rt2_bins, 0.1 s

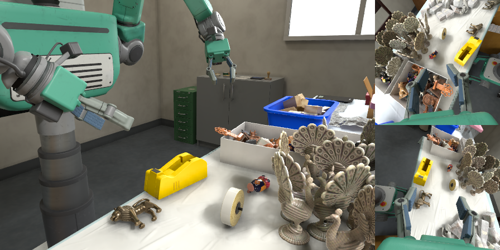R 393 -114 228, 24 74 -63, 97 -14 20, 84. L 414 296 270, 48 -50 -72, -80 -59 -12, 42. Camera 768 -427 363, -53 80 -28, 83 55 0

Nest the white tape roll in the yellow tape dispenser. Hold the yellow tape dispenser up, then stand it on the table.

0 132 146 120 125 133 126 70 138 114 120 130 131 118 163
